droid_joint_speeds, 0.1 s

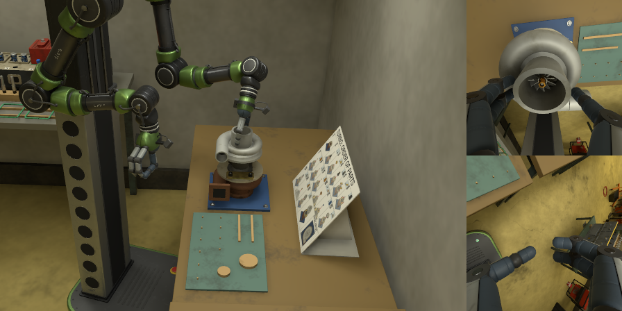R joints -2 -41 142 0 -93 99, 224 -304 268, 3 -63 -78, -17 -77 62, 23, tips 0 -20 130, 12 20 131, -12 19 131. L joints -10 1 110 41 -101 119, 432 84 253, -12 0 -99, 9 -100 -1, 87, tips 0 51 145, 12 -53 146, -12 -52 147. Torso joints 830. Base. Camera 813 -1506 1184, -21 82 -53, 96 27 4

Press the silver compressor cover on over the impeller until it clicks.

[0.00, -0.01, 0.00, 0.00, 0.01, 0.00, 0.82, 0.000, 0.000, 0.000, 0.000, 0.000, 0.000, 0.000, 0.000, 0.000, -0.02, 0.09, 0.25, 0.05, -0.24, 0.23, 0.20, 0.000, 0.000, 0.000, 0.000, 0.028, 0.002, 0.000, 0.000, 0.000, 0.001, 0.000, 0.000, 0.00]
